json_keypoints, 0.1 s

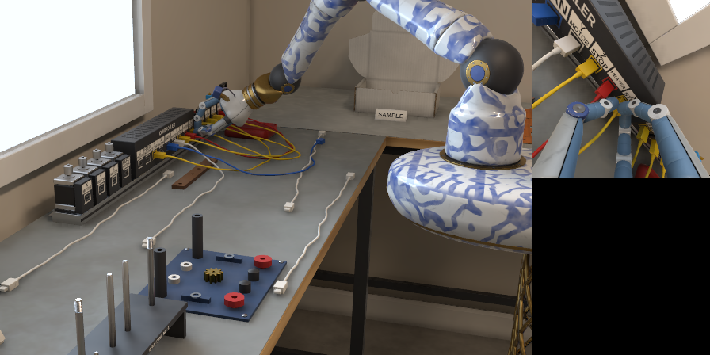R 727 -244 57, 84 4 -53, 25 -91 32, 5, tips 0 -13 145, 2 2 140, -9 12 145. Base. Camera 70 1492 527, 26 -92 -31, -96 -27 2
{"arm": {"points": [625.9, -248.9, 120.8, 724.1, -232.8, 52.6, 730.2, -255.3, 60.6], "thumb": [0.0, -12.7, 145.3], "index": [2.3, 1.6, 140.1], "middle": [-9.5, 12.2, 145.1]}, "base": [0.0, 0.0, 0.000]}

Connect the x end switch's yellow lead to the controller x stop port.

{"arm": {"points": [626.0, -248.8, 118.8, 724.0, -232.5, 50.3, 730.2, -255.2, 58.4], "thumb": [0.0, -13.7, 145.3], "index": [3.3, 2.6, 140.1], "middle": [-10.5, 12.2, 145.1]}}
